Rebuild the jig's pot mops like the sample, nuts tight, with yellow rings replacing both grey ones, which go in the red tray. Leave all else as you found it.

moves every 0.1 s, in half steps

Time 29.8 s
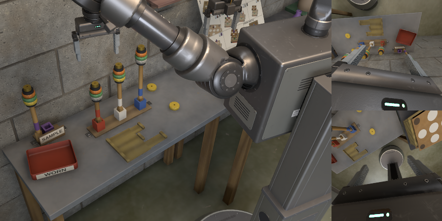C543 R559673552500600500591500541110e616569542 L456667494500600500409500458110e466579434

hold
B505500503
B518500511
B534501521
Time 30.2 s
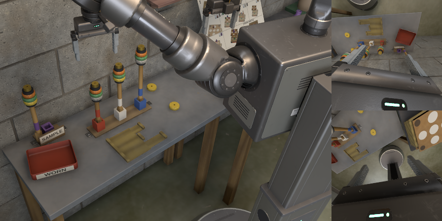C543 R557672554499600500591501543110e614569544 L454666494500600501410500457110e465579435

L495504507 B543501527
B541501525
B529500517
L505496496
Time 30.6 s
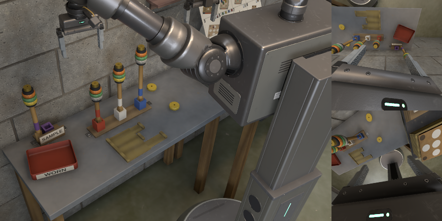C543 R541674567501600499588500548110e601569559 L442668501501600499413501451110e459579439

hold
hold
hold
hold
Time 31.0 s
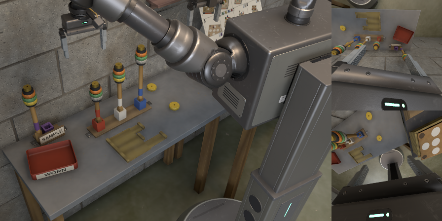C543 R544672562499600500588500548110e600569559 L446665496500600501413500451110e459579439

L489510514
hold
hold
hold
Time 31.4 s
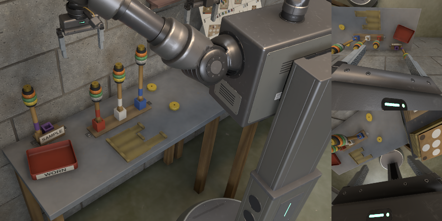C543 R542673565500600499588500548110e600569559 L443667499501600500413501451110e459579439

hold
hold
R498508505 L498508505
R496520506e500518500 L496520506e500516500
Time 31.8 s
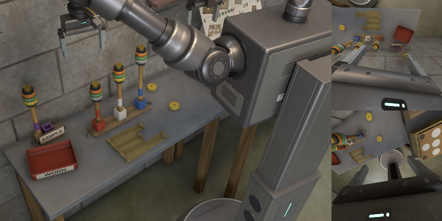C543 R543673565500600500588500548110e600569559 L444667498500600500413500451110e459579439

R498534501e500534500 L498534501e500534500
R501544497e500546500 L501544497e500546500
R503552497e497550503 L503552497e496550502
R502552499e497548503 L502552499e498548501
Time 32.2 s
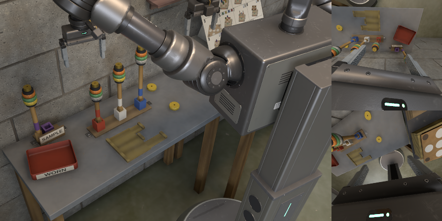C543 R543683564500600500588500548110e600577559 L444677498500600500413500451110e458587439

R501550502e498546501 L500550500e498546501
R499546503e500544500 L499544503e500544500
R500542500e500544500 L500542500e500544500
R502540499e502544499 L502540499e500544500
